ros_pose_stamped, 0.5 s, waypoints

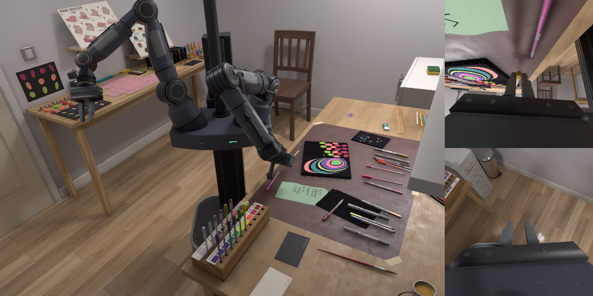R 313 -481 347, 60 2 -80, 3 -100 0, 24. L 223 284 40, -61 36 -70, -51 -86 0, 10. Base. Camera 1366 161 820, -85 -11 -51, -7 99 -10
right_pose: {position: {x: 0.3131, y: -0.4805, z: 0.3468}, orientation: {x: -0.948, y: -0.015, z: -0.319, w: 0.006}}
right_gripper: {position: 0.0240}
left_pose: {position: {x: 0.2226, y: 0.2840, z: 0.0398}, orientation: {x: -0.890, y: 0.243, z: 0.372, w: 0.099}}
left_gripper: {position: 0.0099}
base: {forward: 0.0000, left: 0.0000, turn_left: 0.000}

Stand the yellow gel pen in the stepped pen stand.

right_pose: {position: {x: 0.3130, y: -0.4807, z: 0.3468}, orientation: {x: -0.948, y: -0.015, z: -0.319, w: 0.006}}
left_pose: {position: {x: 0.2961, y: 0.2629, z: 0.1482}, orientation: {x: -0.934, y: 0.329, z: 0.138, w: -0.013}}
left_gripper: {position: 0.0005}
base: {forward: 0.0002, left: 0.0000, turn_left: 0.000}
